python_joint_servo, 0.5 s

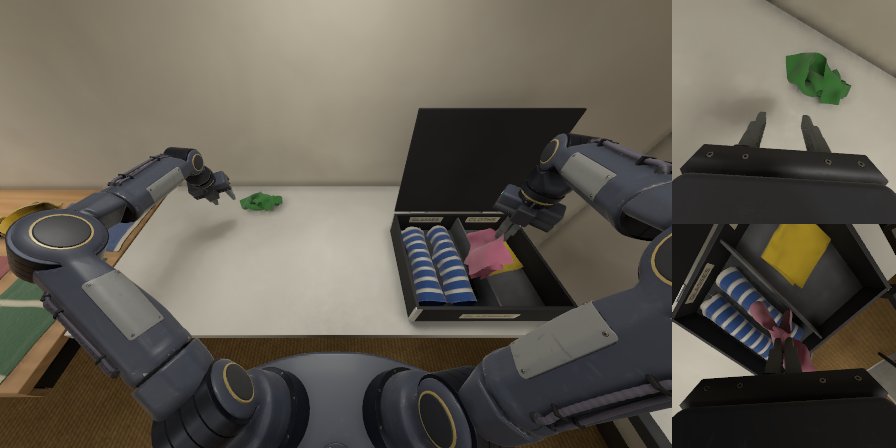R joints -10 10 -35 87 -13 76 20, 402 -419 245, 0 0 -100, -67 -74 0, 3. L joints 37 44 42 66 -50 59 25, 639 397 149, 38 1 -93, 32 -94 12, 50. Torso joints 496. Base. Head 0 49. Camera 51 0 687, 66 0 -75, 0 -100 0
right.servo_j([-0.180, 0.177, -0.616, 1.524, -0.222, 1.330, 0.347])
right.gripper.move(0.003)
left.servo_j([0.650, 0.765, 0.726, 1.148, -0.880, 1.023, 0.442])
left.gripper.move(0.050)
torso.move(0.496)
base.move(0.000, 0.000, 0.000)
head.move(0.001, 0.851)

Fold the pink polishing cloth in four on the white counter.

right.servo_j([-0.292, 0.135, -0.505, 1.630, -0.282, 1.327, 0.225])
right.gripper.move(0.000)
head.move(-0.002, 0.850)
